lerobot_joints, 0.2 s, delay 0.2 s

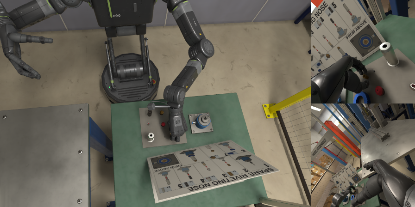R joints 39 71 14 122 -88 66 -85, 432 -285 386, 35 91 -24, 91 -39 -13, 96, tips 15 -12 123, 21 106 124, 4 106 125, -13 107 122, -28 104 102. L joints 71 24 -60 76 33 -75 49, 668 140 28, 7 1 -100, -99 -8 -7, 24, tips 15 -27 124, 24 -66 126, 6 -66 125, -10 -40 66, -21 -39 59. Torso joints 246. Base. Camera 825 -33 911, -33 13 -93, 17 98 7
{"right_j1.pos": 38.8, "right_j2.pos": 70.6, "right_j3.pos": 13.9, "right_j4.pos": 121.6, "right_j5.pos": -88.3, "right_j6.pos": 66.4, "right_j7.pos": -84.8, "right_grip.pos": 100, "right_thumb_x.pos": 14.9, "right_thumb_y.pos": -12.0, "right_thumb_z.pos": 123.1, "right_index_x.pos": 21.1, "right_index_y.pos": 105.7, "right_index_z.pos": 124.2, "right_middle_x.pos": 3.9, "right_middle_y.pos": 106.3, "right_middle_z.pos": 125.3, "right_ring_x.pos": -12.6, "right_ring_y.pos": 106.7, "right_ring_z.pos": 121.6, "right_little_x.pos": -28.2, "right_little_y.pos": 104.4, "right_little_z.pos": 102.2, "left_j1.pos": 70.9, "left_j2.pos": 23.5, "left_j3.pos": -59.9, "left_j4.pos": 75.8, "left_j5.pos": 32.8, "left_j6.pos": -74.5, "left_j7.pos": 48.7, "left_grip.pos": 25, "left_thumb_x.pos": 15.2, "left_thumb_y.pos": -27.2, "left_thumb_z.pos": 124.3, "left_index_x.pos": 23.8, "left_index_y.pos": -66.0, "left_index_z.pos": 125.7, "left_middle_x.pos": 5.8, "left_middle_y.pos": -65.9, "left_middle_z.pos": 125.4, "left_ring_x.pos": -9.7, "left_ring_y.pos": -40.1, "left_ring_z.pos": 65.7, "left_little_x.pos": -21.3, "left_little_y.pos": -38.9, "left_little_z.pos": 59.3, "t1.pos": 246.1, "forward.pos": 0.0, "left.pos": 0.0, "turn_left.pos": 0.0}

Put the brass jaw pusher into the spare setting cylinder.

{"right_j1.pos": 38.8, "right_j2.pos": 70.6, "right_j3.pos": 14.0, "right_j4.pos": 121.6, "right_j5.pos": -88.3, "right_j6.pos": 66.4, "right_j7.pos": -84.8, "right_grip.pos": 100, "right_thumb_x.pos": 14.9, "right_thumb_y.pos": -12.0, "right_thumb_z.pos": 123.1, "right_index_x.pos": 21.1, "right_index_y.pos": 105.6, "right_index_z.pos": 124.3, "right_middle_x.pos": 3.9, "right_middle_y.pos": 106.3, "right_middle_z.pos": 125.3, "right_ring_x.pos": -12.6, "right_ring_y.pos": 106.7, "right_ring_z.pos": 121.6, "right_little_x.pos": -28.2, "right_little_y.pos": 104.3, "right_little_z.pos": 102.2, "left_j1.pos": 70.6, "left_j2.pos": 23.4, "left_j3.pos": -59.9, "left_j4.pos": 75.6, "left_j5.pos": 32.6, "left_j6.pos": -74.1, "left_j7.pos": 48.8, "left_grip.pos": 23, "left_thumb_x.pos": 15.2, "left_thumb_y.pos": -28.8, "left_thumb_z.pos": 124.3, "left_index_x.pos": 23.8, "left_index_y.pos": -64.0, "left_index_z.pos": 125.7, "left_middle_x.pos": 5.8, "left_middle_y.pos": -64.4, "left_middle_z.pos": 125.4, "left_ring_x.pos": -9.7, "left_ring_y.pos": -40.1, "left_ring_z.pos": 65.7, "left_little_x.pos": -21.0, "left_little_y.pos": -38.8, "left_little_z.pos": 59.1, "t1.pos": 246.1, "forward.pos": 0.0, "left.pos": 0.0, "turn_left.pos": 0.0}
